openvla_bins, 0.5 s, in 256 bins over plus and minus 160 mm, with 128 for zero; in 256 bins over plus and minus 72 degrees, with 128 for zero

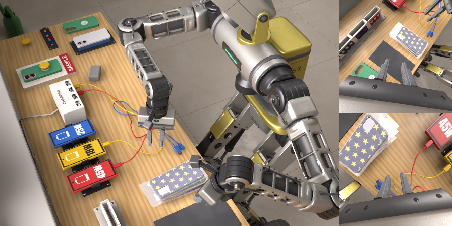R -45 93 1467, -5 80 60, -100 -8 2, 25. L 87 216 1223, -34 40 85, 61 -59 53, 32. Base. Camera 1965, -3 -69 -73

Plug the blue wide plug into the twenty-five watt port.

165 119 145 136 95 89 58 128 128 128 128 128 128 73 128 128 128
